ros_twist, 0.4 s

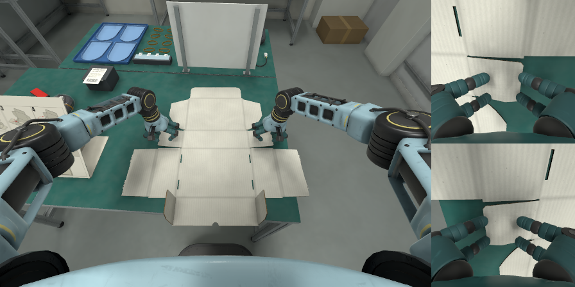R 566 -207 19, 0 13 -99, 0 99 13, 39, tips 19 -29 113, 19 26 111, -19 26 111, -19 -29 113. L 567 207 19, -1 -13 -99, 0 99 -13, 39, tips 19 29 113, 19 -26 111, -19 -26 111, -19 29 113. Base. Head 0 57. Camera 126 0 659, 54 0 -84, 0 -100 0

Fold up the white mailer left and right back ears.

right_twist: {linear: {x: -0.002, y: 0.056, z: 0.090}, angular: {x: 0.00, y: 0.00, z: 0.00}}
right_gripper: {position: 0.036}
right_thumb: {thumb_x: 0.000, thumb_y: 0.002, thumb_z: -0.002}
right_index: {index_x: 0.000, index_y: 0.000, index_z: 0.000}
right_middle: {middle_x: 0.000, middle_y: 0.000, middle_z: 0.000}
right_ring: {ring_x: 0.000, ring_y: 0.005, ring_z: -0.005}
left_twist: {linear: {x: -0.002, y: -0.055, z: 0.090}, angular: {x: 0.00, y: 0.00, z: 0.00}}
left_gripper: {position: 0.035}
left_thumb: {thumb_x: 0.000, thumb_y: -0.004, thumb_z: -0.004}
left_index: {index_x: 0.000, index_y: 0.000, index_z: 0.000}
left_middle: {middle_x: 0.000, middle_y: 0.000, middle_z: 0.000}
left_ring: {ring_x: 0.000, ring_y: -0.006, ring_z: -0.006}
cmd_vel: {linear: {x: 0.000, y: 0.000}, angular: {z: 0.000}}
head: {pan: 0.00, tilt: 0.00}
